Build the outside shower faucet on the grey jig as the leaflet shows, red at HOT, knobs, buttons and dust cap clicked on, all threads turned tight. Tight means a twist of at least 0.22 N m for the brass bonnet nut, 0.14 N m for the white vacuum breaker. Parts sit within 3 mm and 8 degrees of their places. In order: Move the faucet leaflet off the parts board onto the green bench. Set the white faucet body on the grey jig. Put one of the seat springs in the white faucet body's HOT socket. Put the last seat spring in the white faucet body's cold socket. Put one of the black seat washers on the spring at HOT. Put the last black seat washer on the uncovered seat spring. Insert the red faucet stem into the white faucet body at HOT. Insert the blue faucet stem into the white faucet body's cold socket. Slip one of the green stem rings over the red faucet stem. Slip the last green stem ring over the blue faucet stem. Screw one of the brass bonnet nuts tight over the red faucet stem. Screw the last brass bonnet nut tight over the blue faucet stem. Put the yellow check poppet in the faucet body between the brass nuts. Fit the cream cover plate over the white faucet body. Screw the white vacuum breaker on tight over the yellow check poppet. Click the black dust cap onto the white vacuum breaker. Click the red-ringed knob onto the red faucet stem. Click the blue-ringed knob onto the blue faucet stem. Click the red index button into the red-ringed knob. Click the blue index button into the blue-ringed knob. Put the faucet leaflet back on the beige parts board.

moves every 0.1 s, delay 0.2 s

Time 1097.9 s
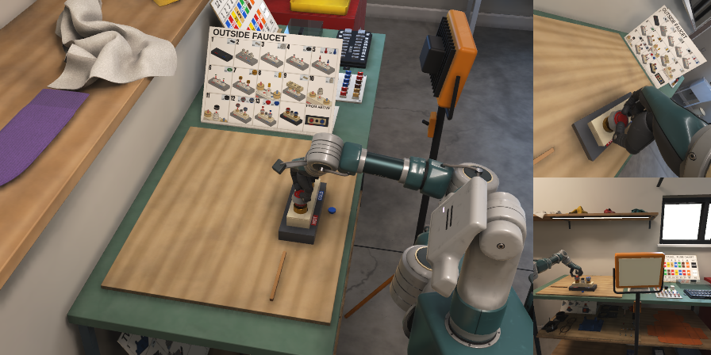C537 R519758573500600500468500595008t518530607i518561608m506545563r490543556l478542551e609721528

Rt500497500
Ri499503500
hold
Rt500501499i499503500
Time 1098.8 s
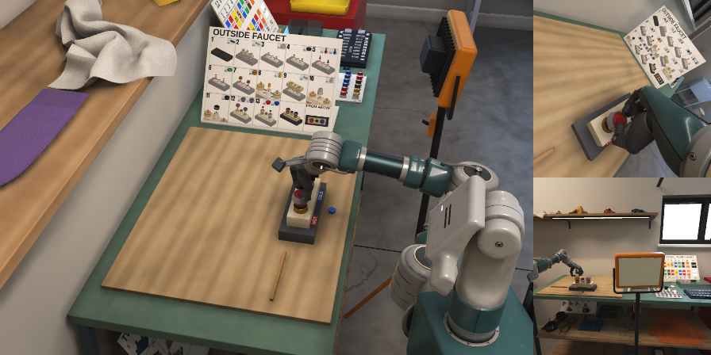C537 R520755573500600500468500595012t518528607i517566608m506545563r490543556l478541551e609720529

R499487499m500500506r500499506e496501502
Ri500499500m500500505
R500499499m500499505r500500504l500500502
hold
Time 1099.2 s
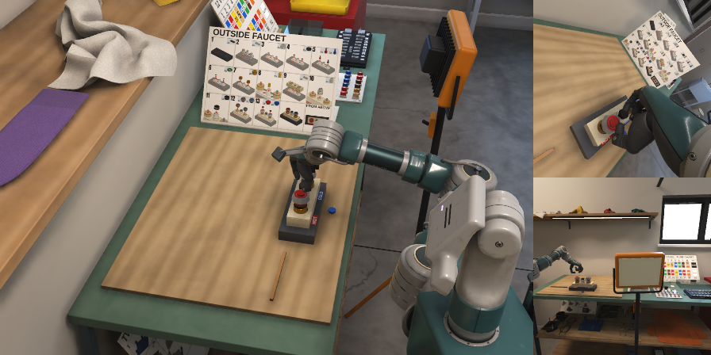C537 R519750573500600500468500595012t518528607i517566608m506544572r490541563l479539556e607719529

Rl500500502
Rr500500501
Rl500500502
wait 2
R507505502500503500500t499497500i499503500l501500500
R515511505500507500500
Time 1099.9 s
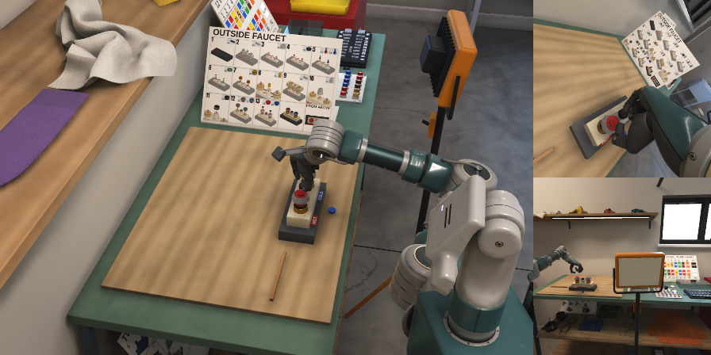C537 R519749573500600500468500595011t518529607i517565608m506543574r490540566l478539560e607719529

R524517509500512500500i500502500
R528520511501515500500e513506492
R530522513501518500500e510508493
R529523513500519500500e509506494
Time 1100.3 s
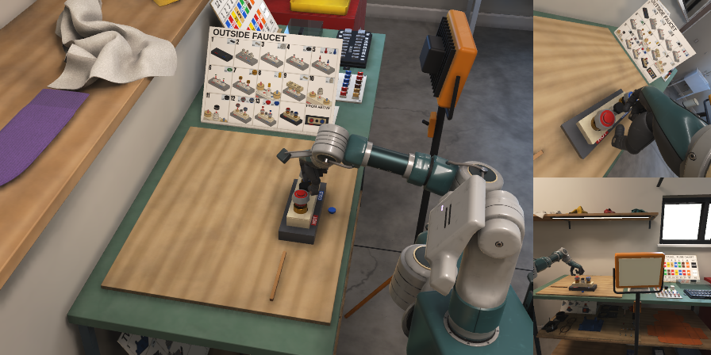C537 R528756576500600500482500598015t517526607i517568608m506544574r490540566l479539559e612720527

R525524512500518500500e505506496
R522526511501517500500
R515525509501515500500
R510524507500512500500
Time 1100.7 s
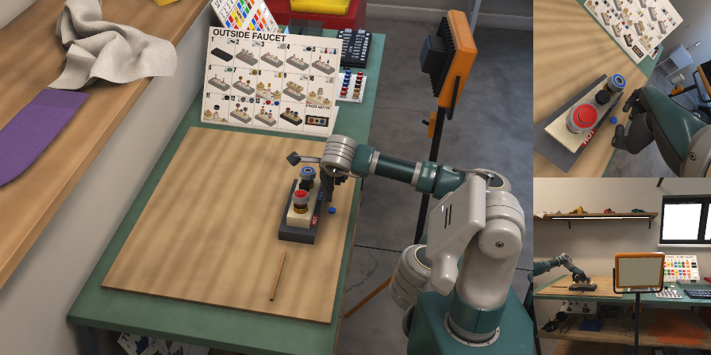C537 R538766582500600500507500600015t517526607i517568608m506544574r490540566l479539559e615723524

R504520504500508500500
R501515503501505499500e494506503
R499508501
R500503500500501500500
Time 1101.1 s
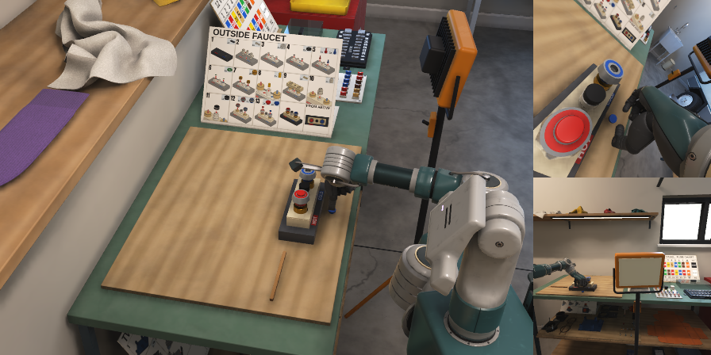C537 R541774585500600500520500598015t517526607i517568608m506544574r490540566l479539559e614724525

hold
hold
hold
hold
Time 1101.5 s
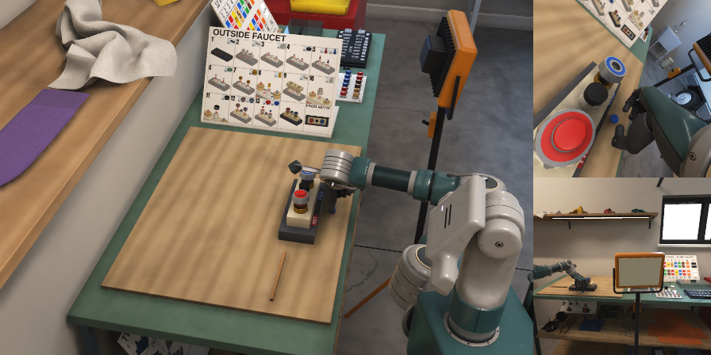C537 R541775585500600500521500598015t517526607i517568608m506544574r490540566l479539559e613725525

R499501499
R499503500
R499505501
R500505501
R500505500
R500505500
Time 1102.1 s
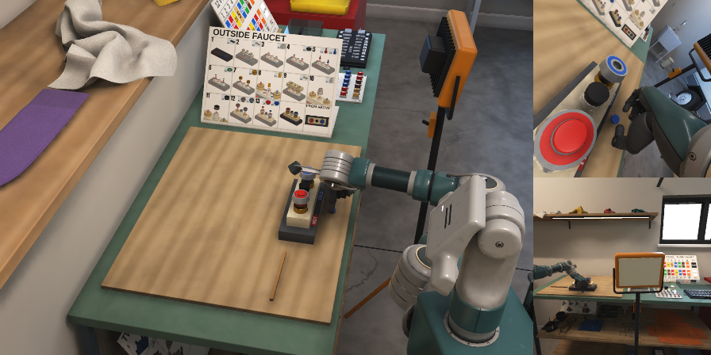C537 R541777586500600500521500598015t517526607i517568608m506544574r490540566l479539559e613725525

R500505501
R500505501
R500505500
R499505500
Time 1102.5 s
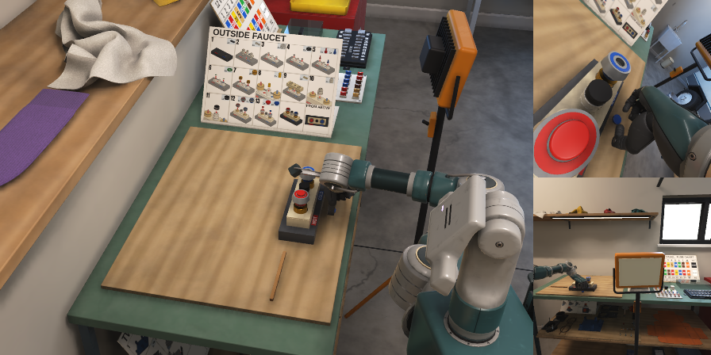C537 R541779586500600500521500598015t517526607i517568608m506544574r490540566l479539559e613725525

R499505500
R499505500
R500505500e497504501
R500505500e497504501
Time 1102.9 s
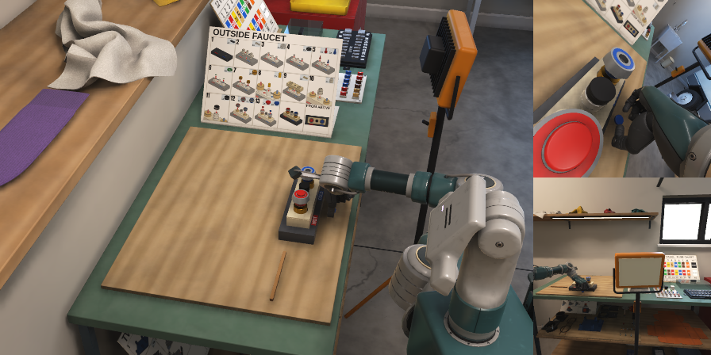C537 R541781587500600500521500598015t517526607i517568608m506544574r490540566l479539559e613725526

R500506499e497504501
R500506499
R500505499
R500504499
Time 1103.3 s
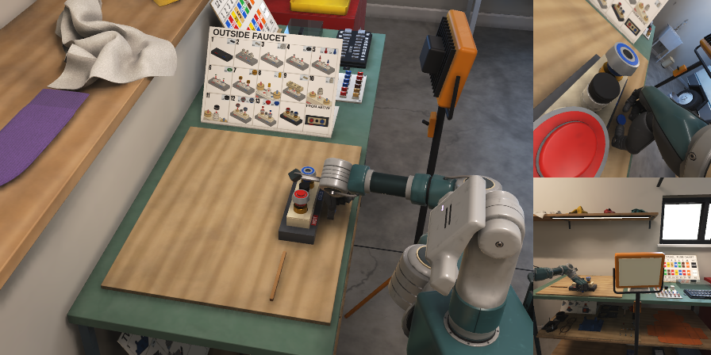C537 R541784587500600500521500598015t517526607i517568608m506544574r490540566l479539559e612726525

R499503499
R499503499
R499504498
R499499499
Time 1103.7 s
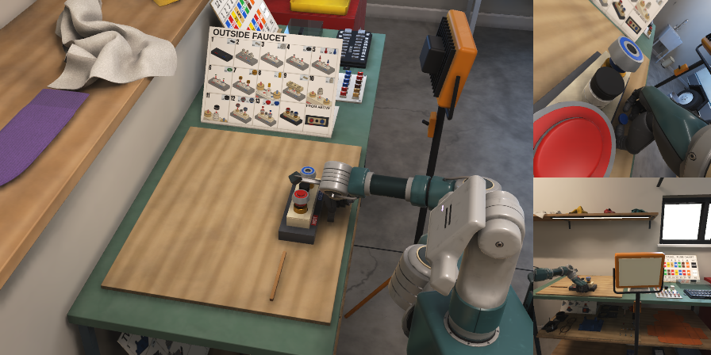C537 R542785587500600500521500598015t517526607i517568607m506544574r490540566l479539559e612727525

R499499499
hold
hold
hold
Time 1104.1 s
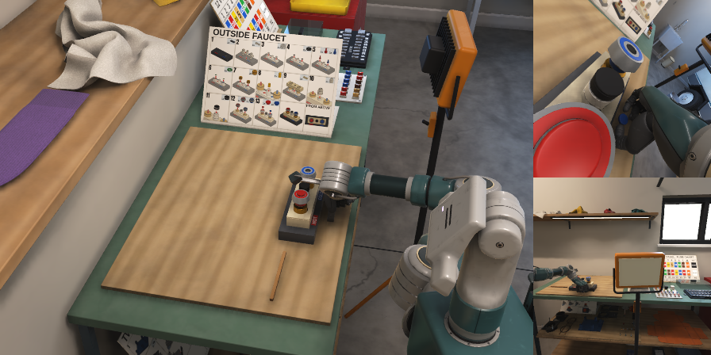C537 R542785588500600500522500598015t517526607i517568607m506544574r490540566l479539559e612726526

hold
R499497498t501504500i500496500
R499494498t501505500i501495500
R499494499i501495500
Ri501495500
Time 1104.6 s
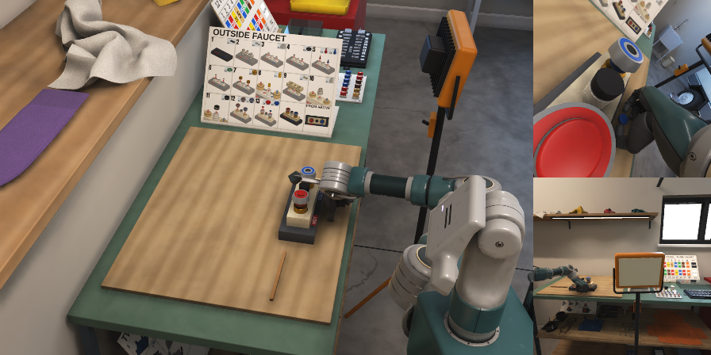C537 R541784587500600500521500598011t517528607i518565608m506544574r490540566l479539559e612726526

Rt500501500i500495500
R500499499t500499500i500499500
Rt500500499i500498499m500500499
Rt500502498i500497498m500500497r500500498l500500498
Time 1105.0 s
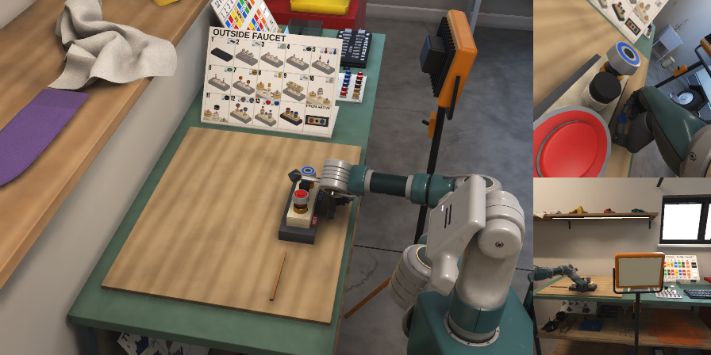C537 R541783587500600500521500598008t518530607i518561608m506544574r490540566l479539559e612726526

Rr500500497
Rt500505498i501495498m500500497l500500497
Rt500505498i501494498m500500497r500500497
R499494499500499500500t500502499i501496499m500500497r500500497l501500498
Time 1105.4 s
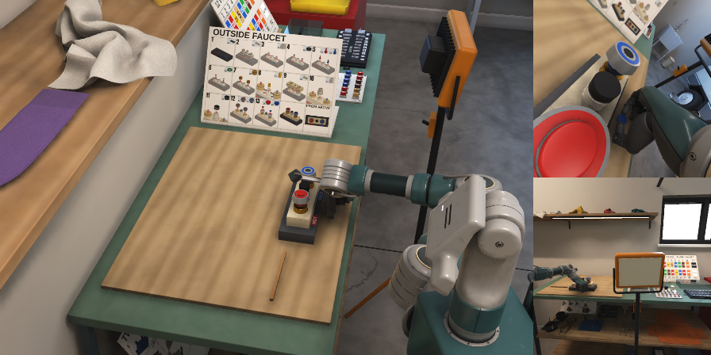C537 R541783587500600500521500598007t518530606i518562608m506544571r490540563l479539557e612726526

R499485499500497500500m500500497l500501498
R499473499500494499500r500501498e503495499
R500464498500490499500l500501499e506494497
R499456499500487500500e508491496
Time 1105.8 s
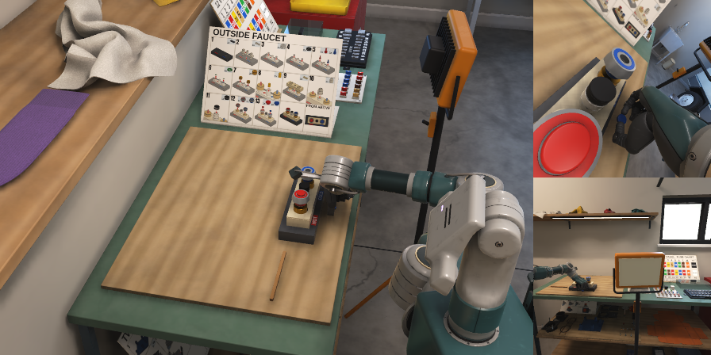C537 R541778587500600500517500598007t518530607i518562609m506544567r490540560l479540555e613724525

R498450500500484500500e507488497
R492449503500482500500e501488501
R486453507500482500500e493489506
R477465511500483500500t500503498i501495497e484493511
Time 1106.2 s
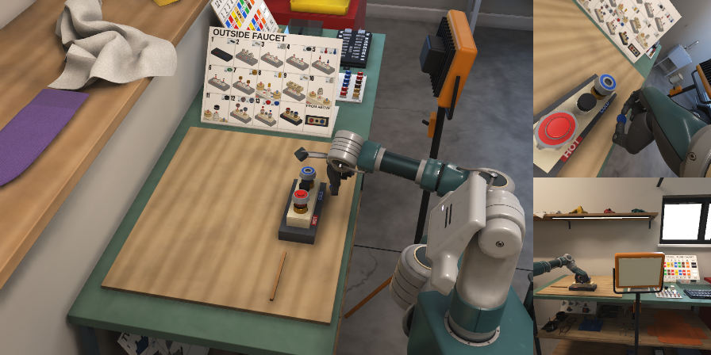C537 R541759588500600500496500600007t518530607i518562609m506544567r490541560l479541554e616720524

R471481515499486500500t499502499i500496498e478495514
R470495516500489500500e475497515
R474502515500491500500e477498513
R481505511501494500500t500503498i501495498e481501510
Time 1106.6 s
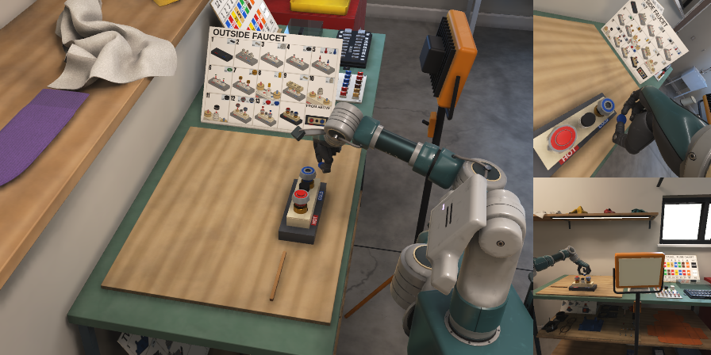C537 R530750594500600500476500597007t518530607i518561608m506544567r490541560l479541554e609717529

R488508507501496500500t500502498i501496498
R494508504501497500500
R498505501
hold
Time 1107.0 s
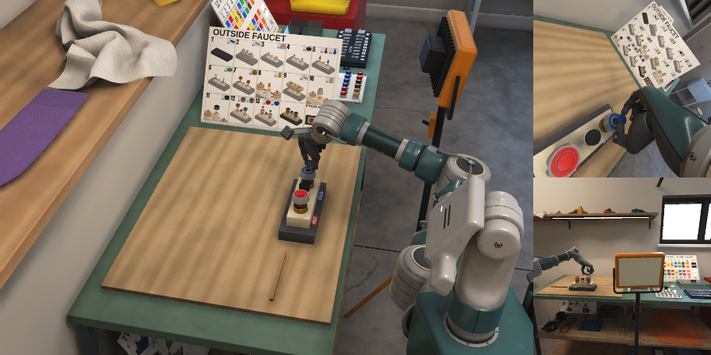C537 R525753597501600500469500595007t518530607i518561608m506544567r490541560l479541554e604717531

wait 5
R500500499t500504497i501494497m500501499r499501499l500500499
R501501498m500501498r499501498l500501498
R501503498m500500497r500501498
R501504498m500500497r500501498l500501498
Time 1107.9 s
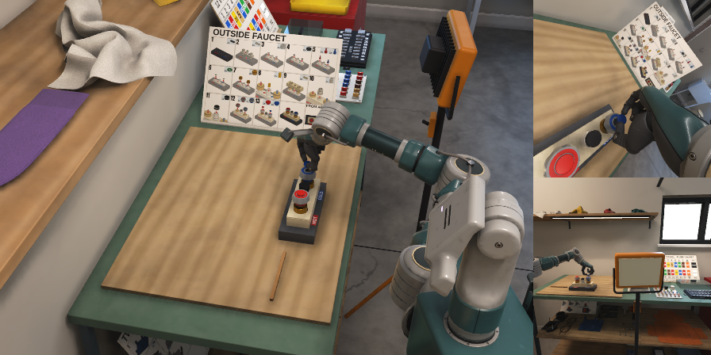C537 R525753598500600501469500595007t518530607i518562608m506544567r490542559l479541554e604717531

R500505499r500501498
R500505499m500501499
R499504499
R499502498
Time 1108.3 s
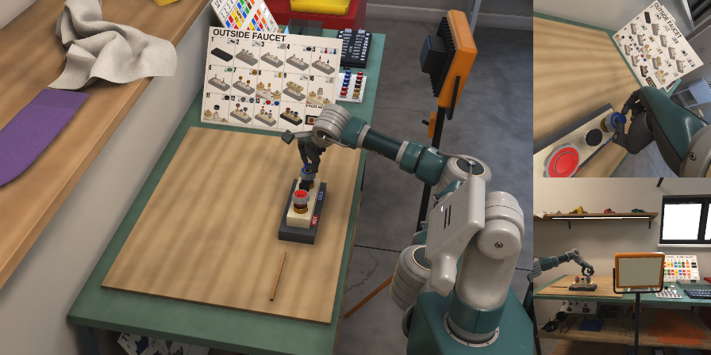C537 R525755597500600500469500595007t518531607i518562608m506545563r490543557l478542551e605717531

hold
R500500498
hold
R501501499
